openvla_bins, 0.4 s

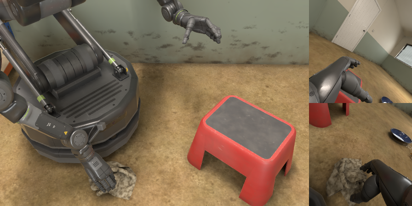R -189 271 1196, -3 51 86, 72 61 -34, 83, tips 15 -2 124, 21 95 127, 4 97 125, -12 98 122, -28 95 107. L 166 -231 1132, -2 83 -56, -97 12 21, 96, tips 15 12 123, 21 -106 124, 4 -106 125, -13 -107 122, -28 -104 102. Camera 1103, -3 -71 -71

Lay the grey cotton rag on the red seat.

129 146 146 128 128 128 196 128 134 128 128 132 128 128 123 128 128 123 128 128 122 129 128 128 128 128 128 128 255 128 128 128 128 128 128 128 128 128 128 128 128 128 128 128
